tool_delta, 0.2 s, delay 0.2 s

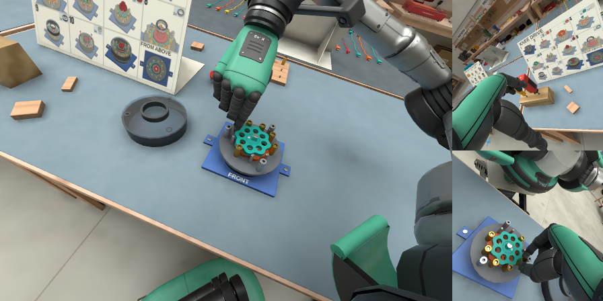R 59 209 223, -2 100 0, -35 -1 -94, 1, tips 15 35 124, 16 56 126, 7 45 64, -10 42 57, -22 42 51. L -391 -27 147, -2 98 18, 7 18 -98, 96, tips 15 12 123, 21 -106 124, 4 -106 125, -13 -107 122, -28 -104 102. Base. Head -26 35. Camera 1086, 13 80 58, 99 -16 0

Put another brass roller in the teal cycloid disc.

R501500505500500500501t500499500i500502500m500500500r500500500l501500500 L500500500t500500500m500500500 B500500500
